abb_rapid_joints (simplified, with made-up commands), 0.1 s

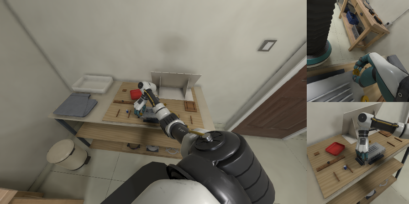R joints 36 20 67 55 -106 -89, 502 -292 78, 0 1 -100, -1 100 1, 16, tips 14 31 124, 25 62 125, 7 62 125, -10 43 56, -22 42 51. Torso joints 414. Base. Head -39 45. Camera 59 -55 719, 54 -44 -72, -63 -78 0
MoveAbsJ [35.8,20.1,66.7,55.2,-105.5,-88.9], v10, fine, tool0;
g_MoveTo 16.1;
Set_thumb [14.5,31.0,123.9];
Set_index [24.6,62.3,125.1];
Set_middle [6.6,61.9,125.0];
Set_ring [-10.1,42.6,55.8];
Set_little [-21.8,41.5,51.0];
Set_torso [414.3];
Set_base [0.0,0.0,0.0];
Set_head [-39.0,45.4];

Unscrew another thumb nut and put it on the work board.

MoveAbsJ [28.2,22.6,77.7,57.2,-96.2,-70.9], v500, fine, tool0;
g_MoveTo 20.0;
Set_thumb [14.4,28.4,123.9];
Set_index [24.5,65.2,125.1];
Set_middle [6.6,65.0,125.0];
Set_ring [-10.4,42.5,55.8];
Set_little [-21.2,40.8,51.4];
